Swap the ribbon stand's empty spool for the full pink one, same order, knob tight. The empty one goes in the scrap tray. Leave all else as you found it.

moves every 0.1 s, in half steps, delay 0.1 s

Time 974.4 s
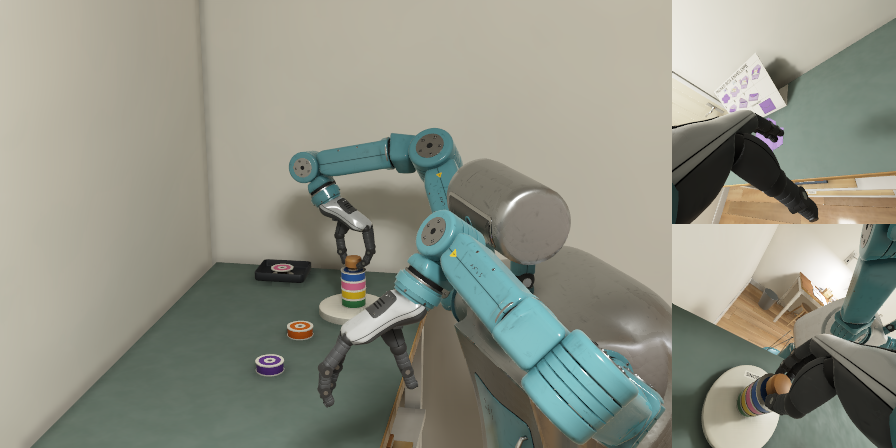C517 R506668718500600501586500448026t516523625i521565625m504565625e546610704 L509647528500600500596500529096t515512623i521394624m504394625e563618471

R500506500500516500500
R500504500500538500500e514514512
R499504498501564502500
R499504498500590503500t502522494e538520519
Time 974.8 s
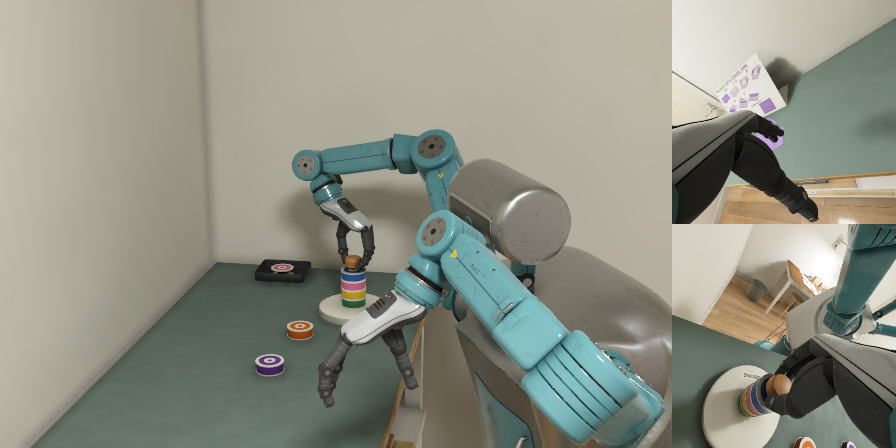C517 R506668718500600501569501428026t515523625i521564625m504565625e549611705 L509647528500600500596500529096t515512623i521394624m504394625e563618471

R499504498500610500500e564536528
R497504500498620501500e590554534
R497502500500624500500e606560528
R497502500500624500500e613564518
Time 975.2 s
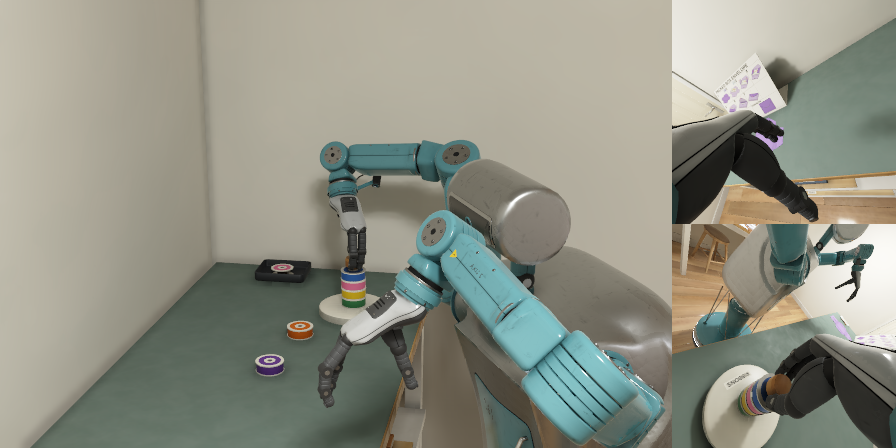C517 R506668717500600502495502400026t515524624i521564625m504565626e565620711 L509647528500600500596500529096t515512623i521394624m504394625e563619471

R498502501500624500500e612566506
R497502502498624501500e607568495
R497502502498624501500t503521494e597566488
R498502504500620500500e583560483
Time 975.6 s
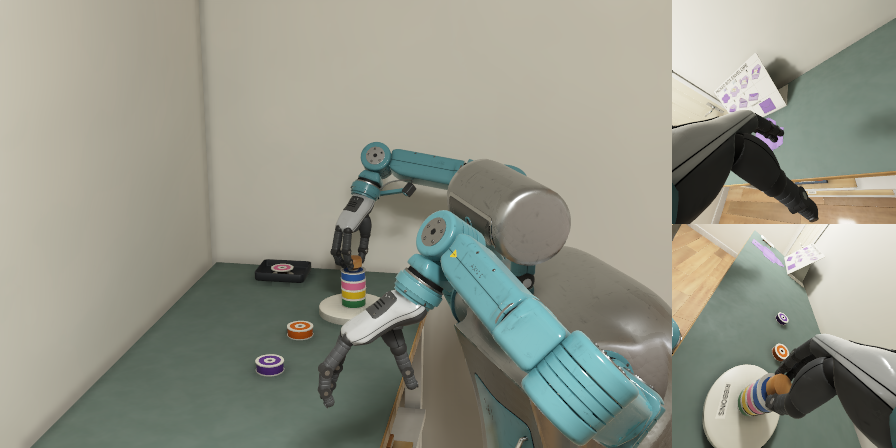C517 R505668717502600500420501440026t515524624i521565625m504565626e587633711 L509647528500600500596500529096t515512623i521394624m504394625e563619471

R498502504501618502500e567538477
R500502503501612502500e552504470
R500502503501606502500e533494477
R500502503500606500500e510492490
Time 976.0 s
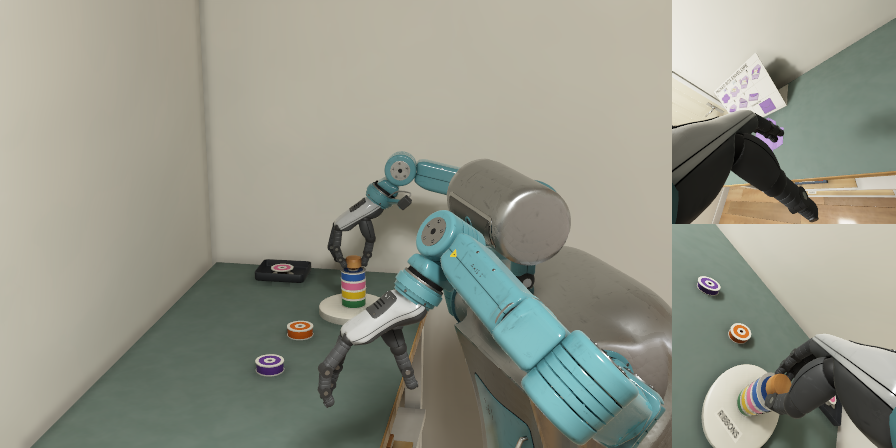C517 R505668717501600500401501515026t516524624i521565625m504565626e597637706 L509647528500600500596500529096t515512623i521394624m504394625e563619471

R500502503500608500500e485502510
R501502504500612500500e459496524
R502502503500618500500e440464523
R502502503500622500500
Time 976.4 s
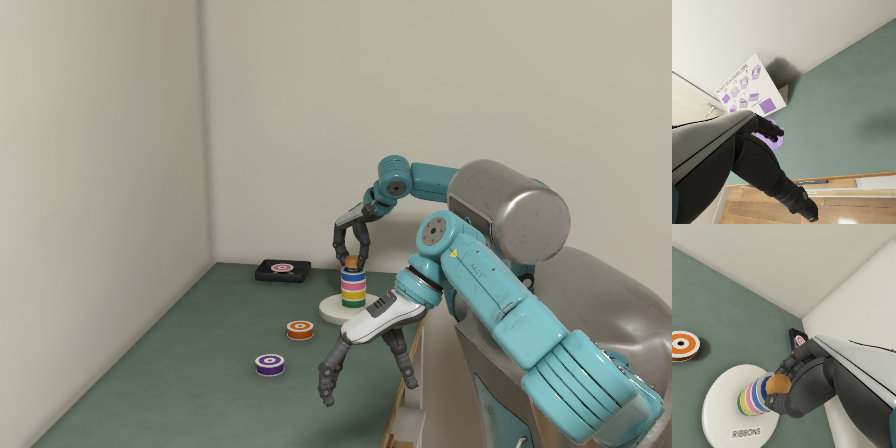C517 R505668718500600498442501581026t516524624i521565625m504565626e590634709 L509647528500600500596500529096t515512623i521394624m504394625e563618471

R502502503502624499500
R502502503502622499500
R503502500500616500500
R504502502500612500500e409446486
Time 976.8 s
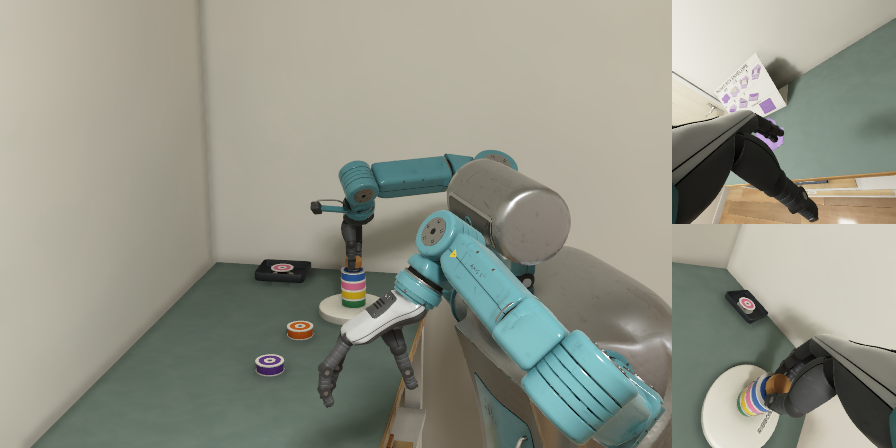C517 R505668719499600499524501597026t516524624i521565625m504565626e570621711 L509647528500600500596500529096t515512623i521394624m504394625e563618471

R504502502500612500500e414416455
R504502499500616500500e416408437
R503502498500618500500e420438449
R502502499500618500500e427462459
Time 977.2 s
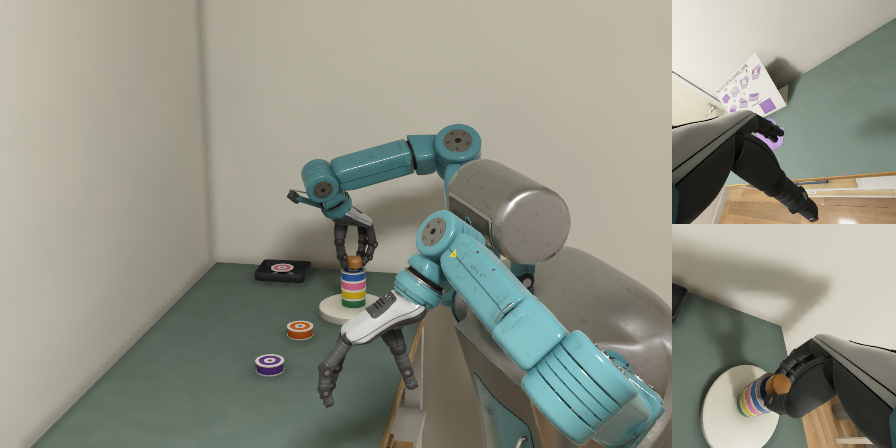C517 R506669719500600500588500548026t517523624i521564625m504564625e553605701 L509647528500600500596500529096t515512623i521394624m504394625e563618471

R502502499498604501500
R502500499501586502500e461490483
R500500500500558503500e471486479
R500500500501536502500e475482476
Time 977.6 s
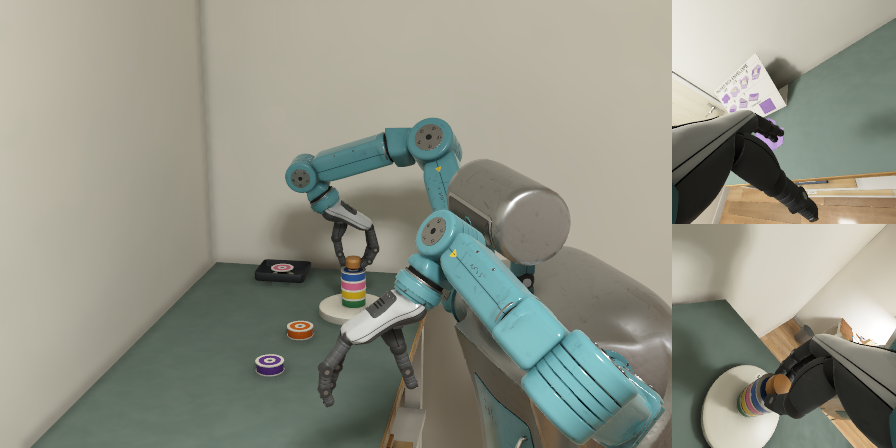C517 R506669718500600500599500488026t516523624i521564625m504565626e544602696 L509647529500600500596500529096t515512623i521394624m504394625e563618471

R500500500501518502500
hold
hold
hold
